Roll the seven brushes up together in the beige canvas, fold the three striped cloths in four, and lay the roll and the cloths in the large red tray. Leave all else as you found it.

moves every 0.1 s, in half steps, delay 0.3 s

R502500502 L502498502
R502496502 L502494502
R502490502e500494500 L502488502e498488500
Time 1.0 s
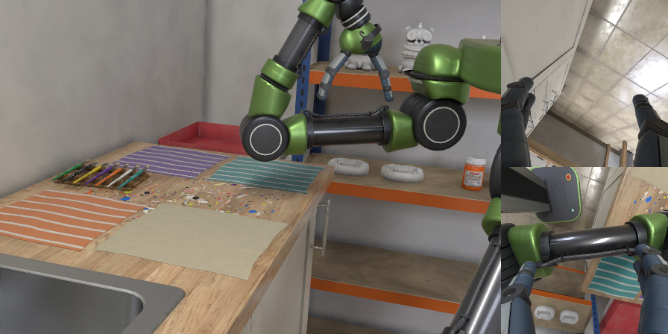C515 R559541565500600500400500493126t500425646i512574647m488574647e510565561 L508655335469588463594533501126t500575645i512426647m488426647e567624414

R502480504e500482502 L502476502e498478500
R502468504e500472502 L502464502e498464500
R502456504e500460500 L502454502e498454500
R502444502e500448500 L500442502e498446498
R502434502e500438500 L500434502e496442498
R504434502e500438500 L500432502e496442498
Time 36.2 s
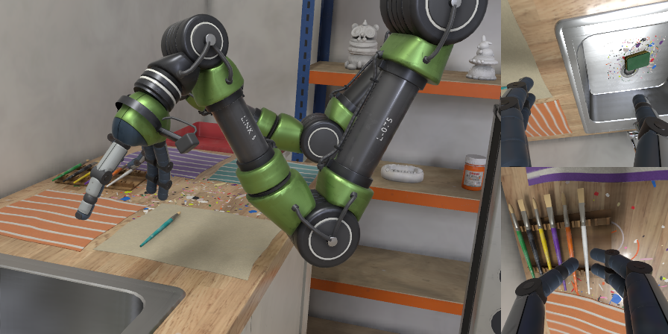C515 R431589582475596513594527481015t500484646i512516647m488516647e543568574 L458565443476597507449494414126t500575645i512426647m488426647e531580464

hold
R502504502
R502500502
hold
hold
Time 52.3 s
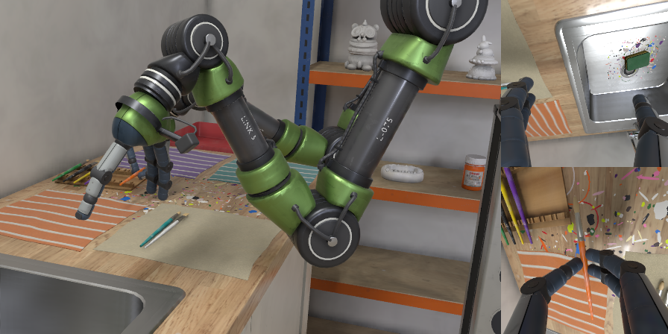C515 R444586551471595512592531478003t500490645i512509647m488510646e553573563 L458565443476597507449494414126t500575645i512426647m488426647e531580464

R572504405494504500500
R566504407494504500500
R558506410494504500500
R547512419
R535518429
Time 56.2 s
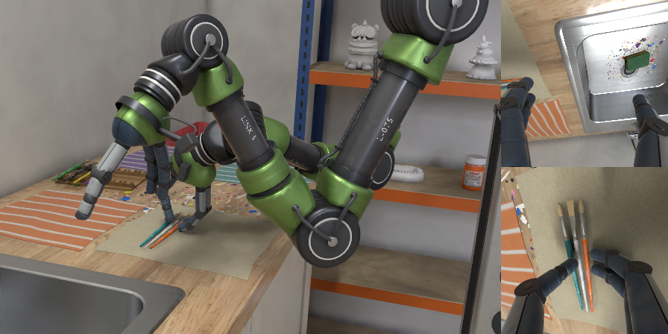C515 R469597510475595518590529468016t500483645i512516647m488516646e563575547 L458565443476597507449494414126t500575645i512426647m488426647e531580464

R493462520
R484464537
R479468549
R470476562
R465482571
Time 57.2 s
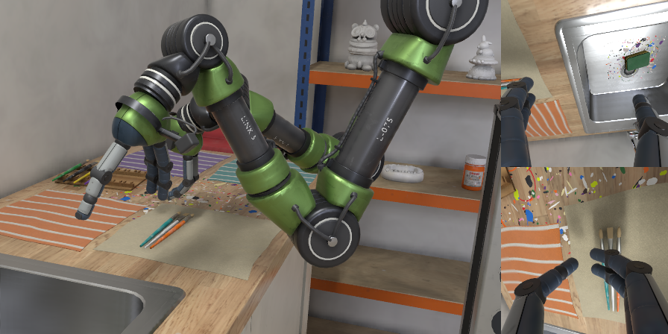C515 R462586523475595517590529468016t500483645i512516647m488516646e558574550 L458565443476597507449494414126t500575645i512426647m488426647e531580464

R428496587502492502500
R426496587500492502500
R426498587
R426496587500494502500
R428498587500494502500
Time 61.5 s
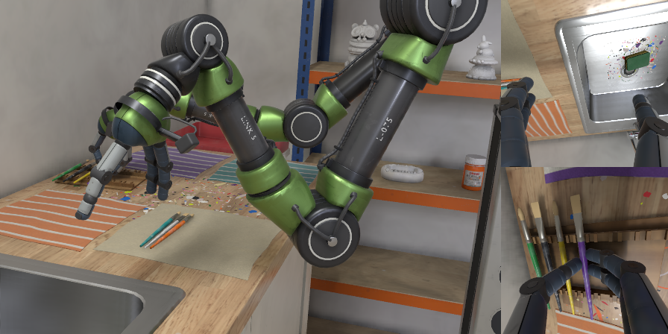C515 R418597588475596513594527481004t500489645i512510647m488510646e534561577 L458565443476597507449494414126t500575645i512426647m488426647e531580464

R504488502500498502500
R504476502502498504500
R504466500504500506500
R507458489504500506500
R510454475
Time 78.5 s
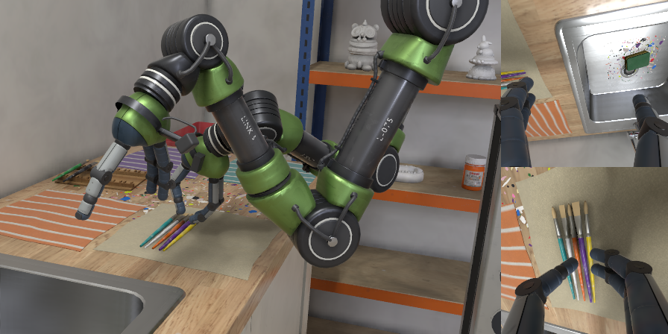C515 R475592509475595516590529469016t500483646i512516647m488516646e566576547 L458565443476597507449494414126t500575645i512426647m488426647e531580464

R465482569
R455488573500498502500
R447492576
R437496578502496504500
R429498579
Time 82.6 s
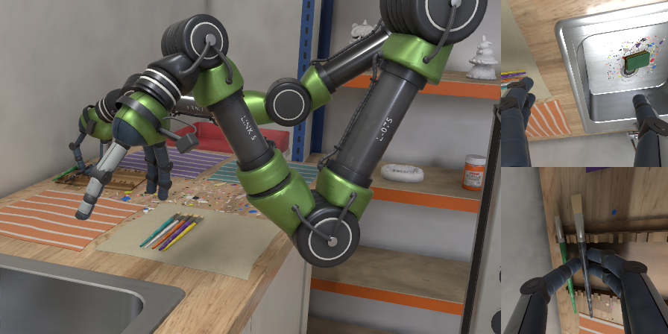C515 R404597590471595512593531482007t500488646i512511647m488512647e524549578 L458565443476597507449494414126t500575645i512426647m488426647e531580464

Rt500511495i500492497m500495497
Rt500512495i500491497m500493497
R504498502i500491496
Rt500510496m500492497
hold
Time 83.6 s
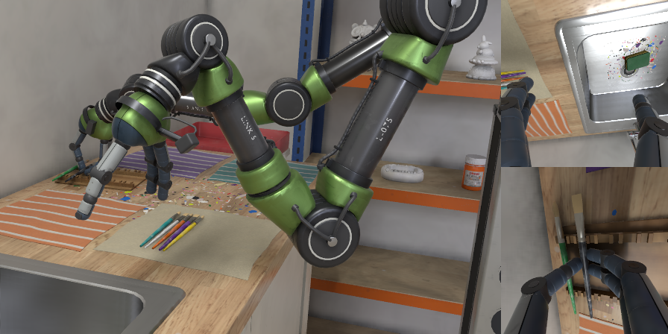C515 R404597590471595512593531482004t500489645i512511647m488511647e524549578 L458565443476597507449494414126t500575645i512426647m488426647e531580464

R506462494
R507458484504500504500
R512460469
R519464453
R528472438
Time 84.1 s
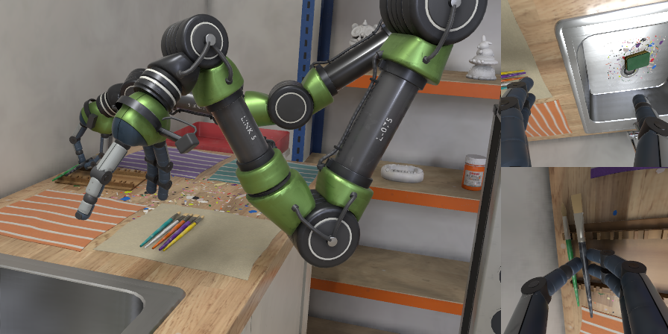C515 R405592590468594514592534482004t500489645i512510647m488511647e525551578 L458565443476597507449494414126t500575645i512426647m488426647e531580464

R537480427
R551490420498502498500
R561494416498504498500
R572496415498506498500
R583498416500506498500
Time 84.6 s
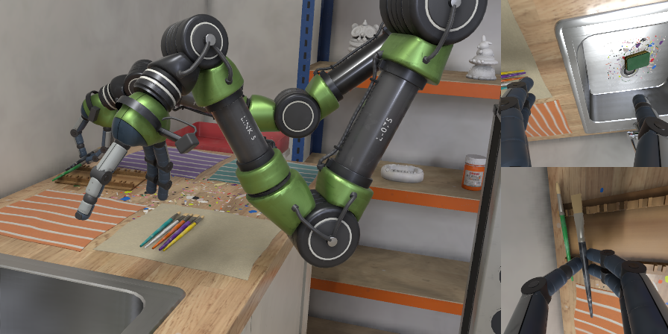C515 R409586579467593515592535483004t500489645i512510647m488511647e528554573 L458565443476597507449494414126t500575645i512426647m488426647e531580464

R589498420498506498500
R593498424498506498500
R595498425498506498500
R595500427500506496500
R597500429500506496500
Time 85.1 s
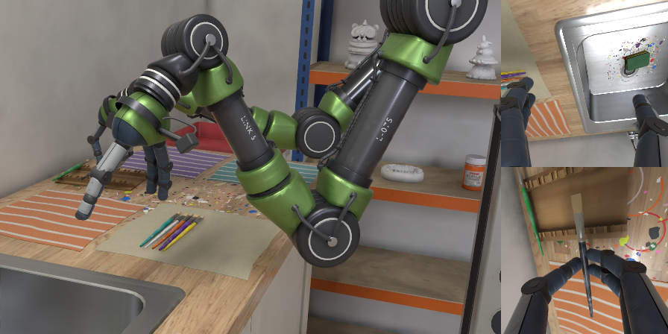C515 R424585561469594515592534479004t500489645i512510647m488511647e538564565 L458565443476597507449494414126t500575645i512426647m488426647e531580464

R597500429500506496500
R597500429498506498500
R597500429498506498500
R597500427498506496500
R595498425498506496500
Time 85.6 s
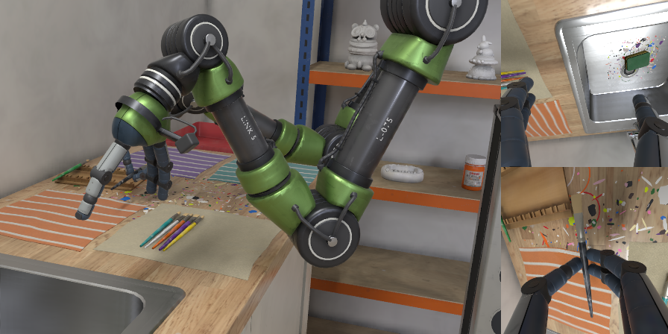C515 R442586548471594516591533475004t500489645i512510647m488511647e550572560 L458565443476597507449494414126t500575645i512426647m488426647e531580464

R593498422500506496500
R589500420500506496500
R581500418500506498500
R571502419498506498500
R559506420498506498500
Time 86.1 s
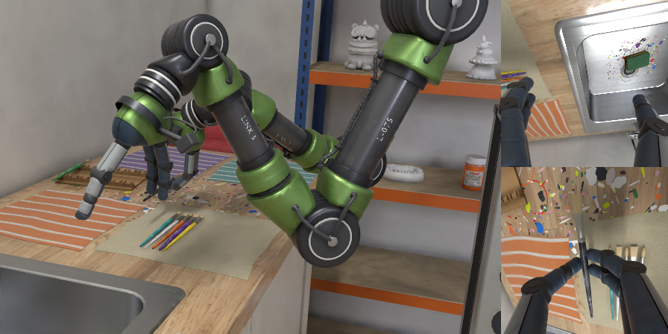C515 R461586532472595516590531471004t500489645i512510647m488511647e561576555 L458565443476597507449494414126t500575645i512426647m488426647e531580464

R545512425
R532520432
R522530444
R514536463
R509540479
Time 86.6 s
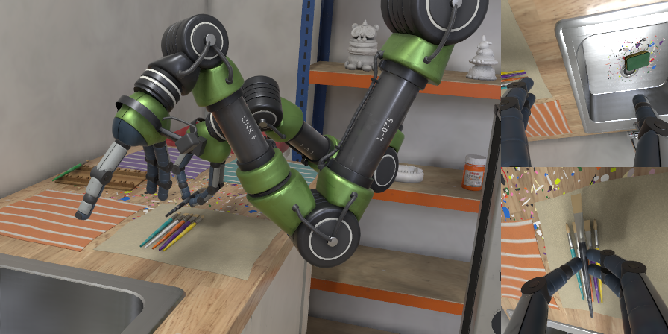C515 R475587515474595516590530467004t500489645i512510647m488511647e566577549 L458565443476597507449494414126t500575645i512426647m488426647e531580464

R505536492
R504532498
R502522500
R502514502
hold
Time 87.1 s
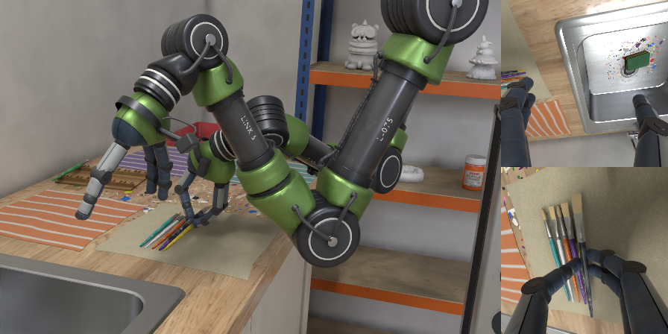C515 R478594507475595516590530467004t500489645i512510647m488511647e568577547 L458565443476597507449494414126t500575645i512426647m488426647e531580464

hold
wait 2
Rt500505498i500495498m500496498
Rt500501500i500499500m500499500
Rt500498500i500501500m500502500
Rt500497500i500503500m500503500
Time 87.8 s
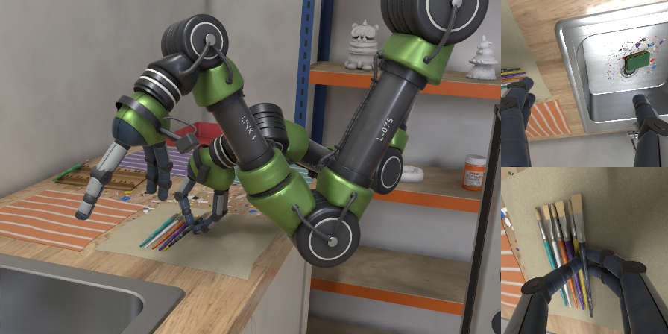C515 R478597507475595516590530467004t500489645i512510647m488511647e568577548 L458565443476597507449494414126t500575645i512426647m488426647e531580464

Rt500496500i500504500m500504500
Rt500496500i500505500m500504500
Ri500503500
Rm500501500
hold
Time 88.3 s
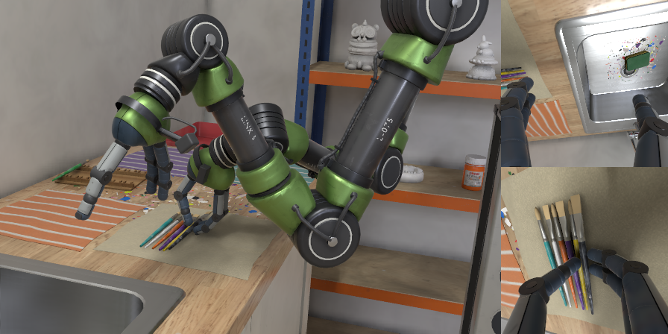C515 R478597507475595516590530467010t500486646i512513647m488514647e568577548 L458565443476597507449494414126t500575645i512426647m488426647e531580464

hold
hold
hold
R502492502
R502482502
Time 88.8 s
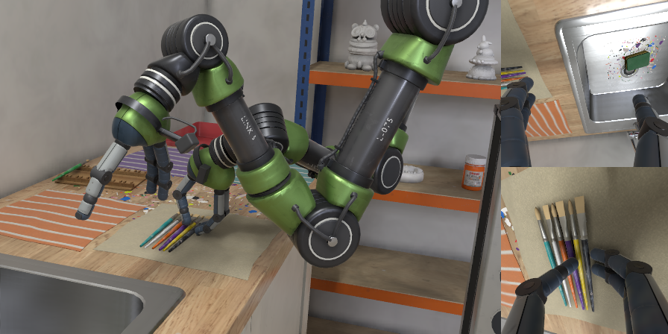C515 R478597507474595516590530467016t500483646i512516647m488516647e568577548 L458565443476597507449494414126t500575645i512426647m488426647e531580464

R502472502
R502464502
R499462512
R492460525
R485464541
R478470554
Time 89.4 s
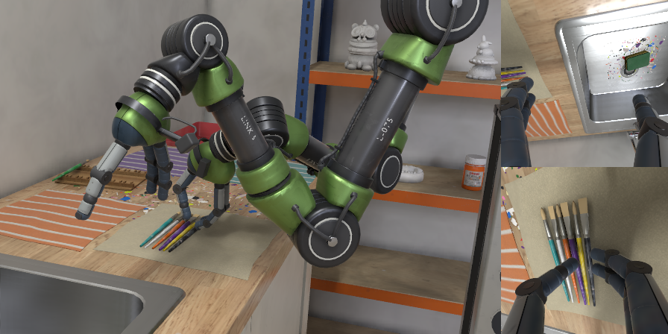C515 R478594507474595516590530467016t500483646i512516647m488516647e568577547 L458565443476597507449494414126t500575645i512426647m488426647e531580464

R468478564
R459484571
R447488576500498502500
R439492578502496504500
R427496579502494506500
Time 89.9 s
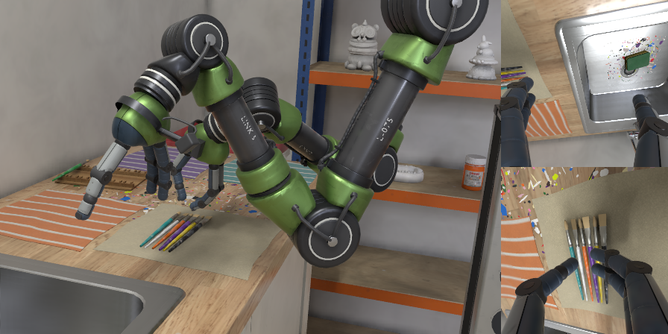C515 R474587515475595516590529467016t500483646i512516647m488516647e565576549 L458565443476597507449494414126t500575645i512426647m488426647e531580464

R419498580502494506500
R413498578500494506500
R411496576500494506500
R409496574500494506500
R407496572500494506500
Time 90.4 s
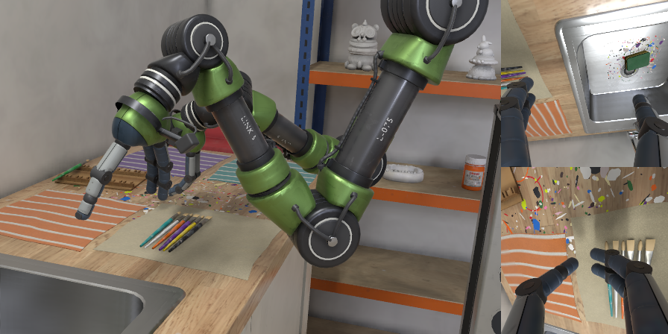C515 R462586529473595516590531469016t500483646i512516647m488516647e560576554 L458565443476597507449494414126t500575645i512426647m488426647e531580464

R405498573502494506500
R405498571
R405496571500494506500
R406496570500494506500
R407496572500494506500
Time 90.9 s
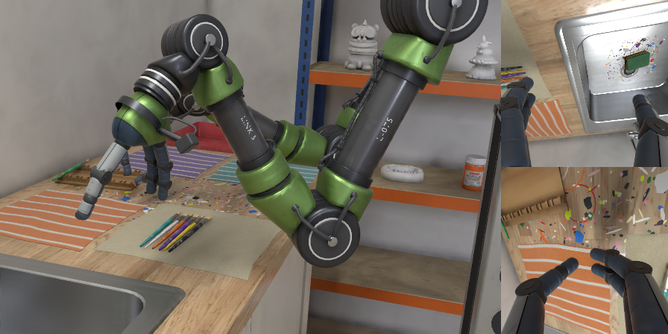C515 R440586546469594516590534474016t500483646i512516647m488516647e550571559 L458565443476597507449494414126t500575645i512426647m488426647e531580464

R409498574500494506500
R409498578500494506500
R413498580500494506500
R421498581502494506500
R429498581502494506500
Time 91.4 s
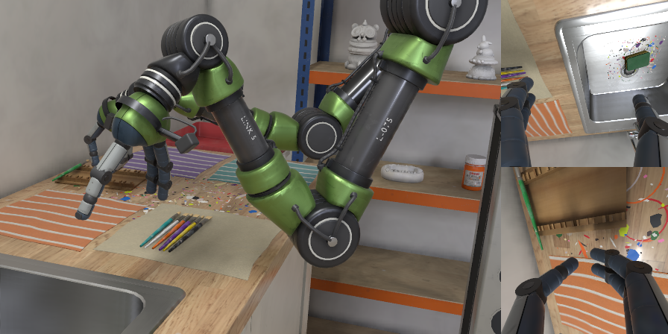C515 R420585560466593515590537477016t500483646i512516647m488516647e537563564 L458565443476597507449494414126t500575645i512426647m488426647e531580464

R441498580500494506500
R453498581500494506500
R467504578
R479512574
R488522559498500500500
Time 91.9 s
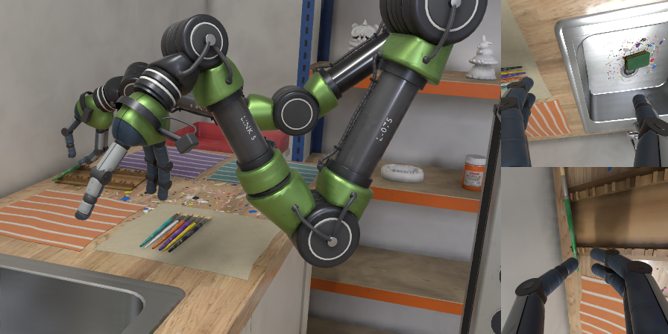C515 R403586577463592515590540482016t500483646i512516647m488516647e526552571 L458565443476597507449494414126t500575645i512426647m488426647e531580464

R495532544
R498534526496500496500
R501536514496500494500
R502532506
R504528502
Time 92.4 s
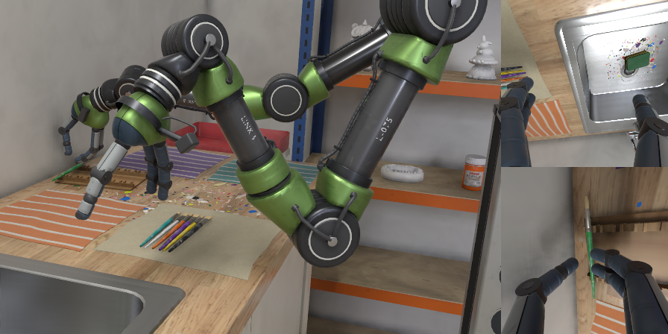C515 R398588590461591514590541483016t500483646i512516647m488516647e522546578 L458565443476597507449494414126t500575645i512426647m488426647e531580464

R504518500
R506512500
R504504500
hold
hold
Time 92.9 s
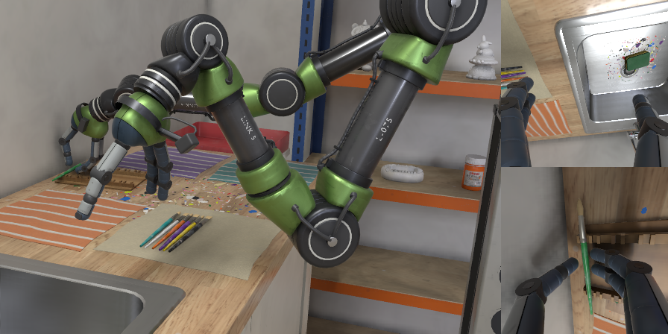C515 R398596592464593512591538482016t500483646i512516647m488516647e520544579 L458565443476597507449494414126t500575645i512426647m488426647e531580464

Rm500501500
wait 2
Rt500506500i500494500m500496500
hold
Rt500506499m500495500
R504498502t500506499i500494499m500495500
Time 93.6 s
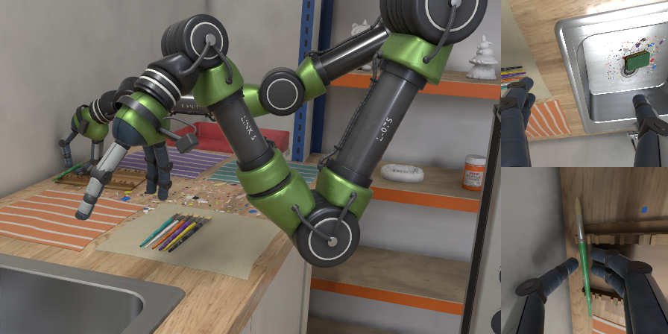C515 R398597592464592512591538482015t500483646i512516647m488515646e520543579 L458565443476597507449494414126t500575645i512426647m488426647e531580464

Rt500501499i500499499m500495500
Rt500504499i500496499m500498499
Rt500507496i500494497m500496497
Rt500511495i500491496m500494496
Ri500492497
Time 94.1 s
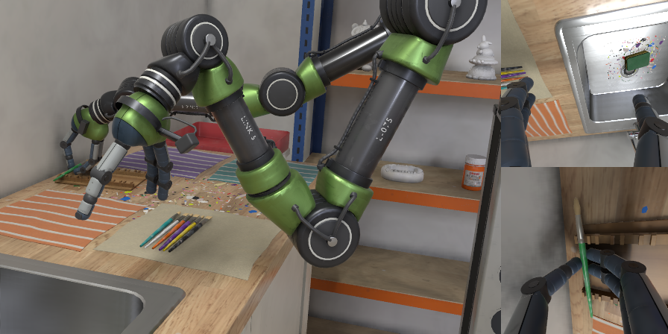C515 R398597592464592512591538482005t500488646i512511647m488511647e520544579 L458565443476597507449494414126t500575645i512426647m488426647e531580464

hold
hold
R504492502
R504486502500500502500
R504478502502500504500
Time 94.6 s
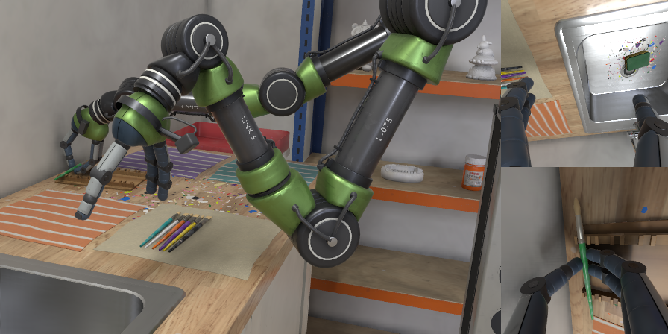C515 R398597592464592512591538482004t500490645i512510647m488511646e520544579 L458565443476597507449494414126t500575645i512426647m488426647e531580464

R504470500502500506500
R506462494504500506500
R509458485
R514460469
R519464453
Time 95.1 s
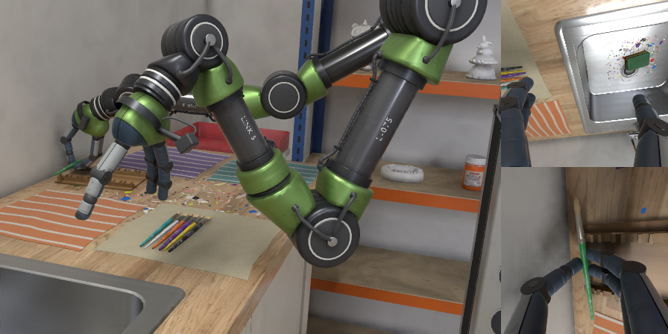C515 R398594592462592513590539482004t500490645i512510647m488511646e521545579 L458565443476597507449494414126t500575645i512426647m488426647e531580464

R528472438
R537480427500502500500
R551488422500504498500
R563494420
R575496419500506496500
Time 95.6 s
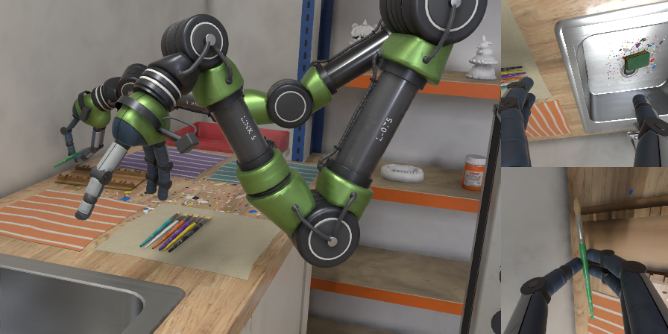C515 R400587585461591514590541483004t500490645i512510647m488511646e524549575 L458565443476597507449494414126t500575645i512426647m488426647e531580464

R583498420498506496500
R589498422498506494500
R593498426498506494500
R597498429500506494500
R598498431500506496500
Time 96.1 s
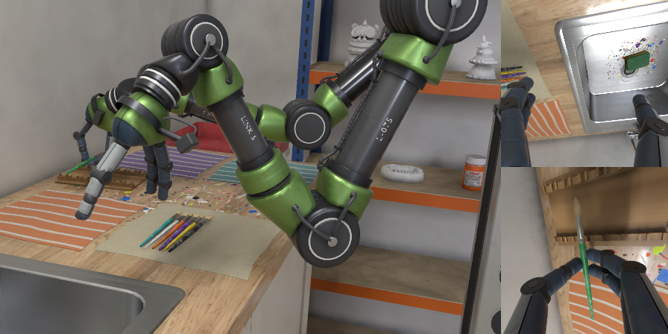C515 R414585567463592515590540480004t500490645i512510647m488511646e533559568 L458565443476597507449494414126t500575645i512426647m488426647e531580464

R600500433500506496500
R600500435498506496500
R602500435498506494500
R600500435500506494500t500508497i500491497
R600498433500506494500
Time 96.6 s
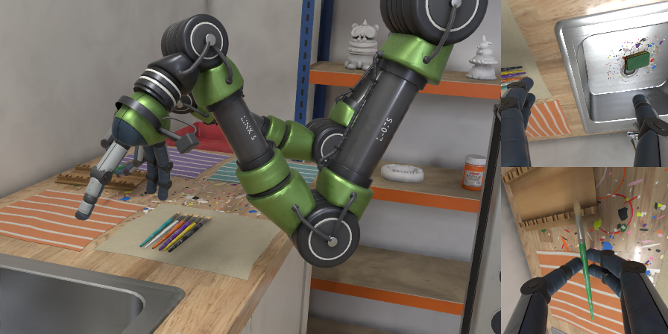C515 R434585552466593516590537476004t500490645i512510647m488511646e546569562 L458565443476597507449494414126t500575645i512426647m488426647e531580464

R600500433500506494500
R598500431498506494500
R597500429498506496500
R593500426498506496500
R591500424500506494500
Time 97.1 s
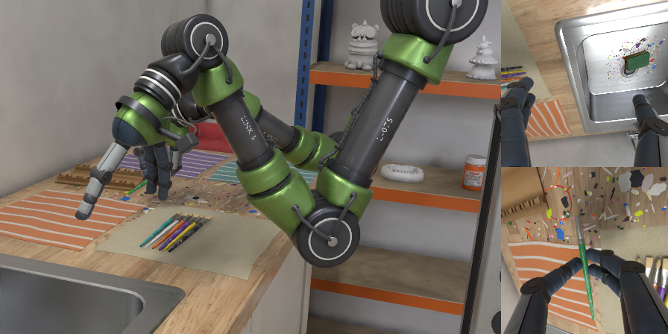C515 R454585538470594516590534472004t500489645i512510647m488511646e557575557 L458565443476597507449494414126t500575645i512426647m488426647e531580464

R583500422500508494500
R573500421500508494500
R559506422
R545512425
R532522434
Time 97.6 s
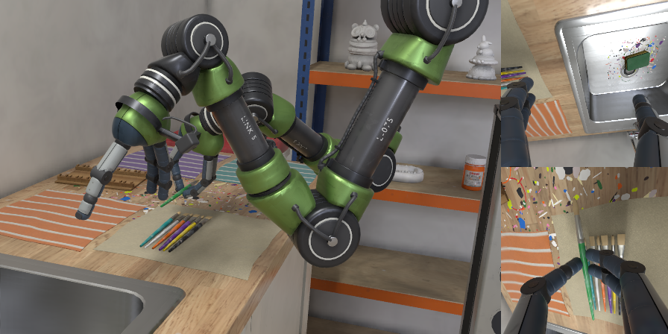C515 R473586522473595517589531467004t500489645i512510647m488511646e566578553 L458565443476597507449494414126t500575645i512426647m488426647e531580464

R522530444
R514536463498500498500
R509540481
R506536494
R504532498
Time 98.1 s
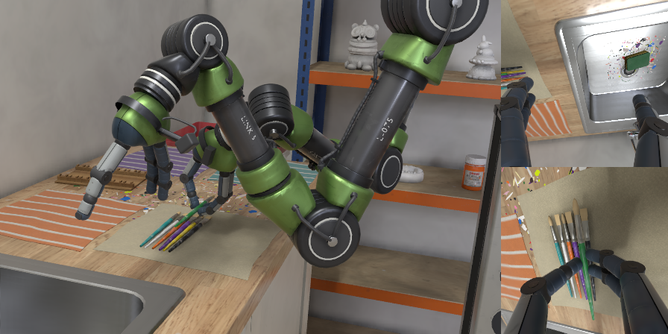C515 R480590508475595517589530466004t500489645i512510647m488511646e568577547 L458565443476597507449494414126t500575645i512426647m488426647e531580464

R502522500
R502514500
hold
hold
hold
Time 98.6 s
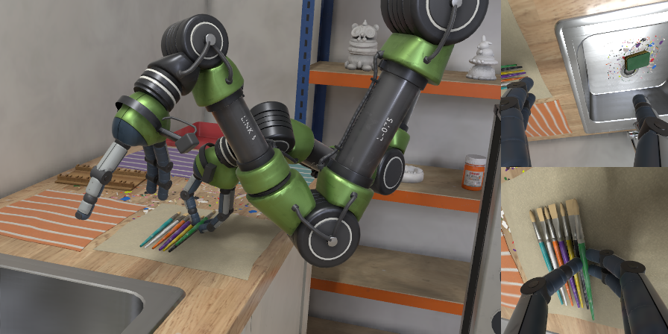C515 R481597506475595516589529465004t500489645i512510647m488511646e569577547 L458565443476597507449494414126t500575645i512426647m488426647e531580464

hold
Rt500504498i500496498m500497499
Rt500501500i500499500m500499500
R502498502t500498500i500502500m500502500
Rt500497500i500503500m500503500
Rt500496500i500504500m500504500
Rm500504500
